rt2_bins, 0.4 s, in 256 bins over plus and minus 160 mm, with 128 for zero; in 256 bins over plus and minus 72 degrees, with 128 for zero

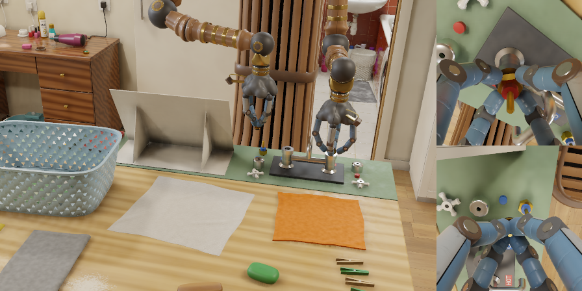R 479 66 148, 0 0 -100, -78 63 0, 1, tips 0 -9 178, 11 0 179, 0 11 179, -10 0 179. L 504 342 101, 0 0 -100, 100 -6 0, 27, tips 0 24 178, 24 -1 177, -1 -23 179, -26 0 179. Base. Camera 2168 461 899, -85 -27 -44, -32 95 2

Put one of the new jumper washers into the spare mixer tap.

0 128 128 128 128 128 128 255 128 128 128 128 128 128 128 128 128 128 128 128 128 128 128 128 128 77 199 128 133 129 133 129 129 129 122 128 123 128 128 128 128 128
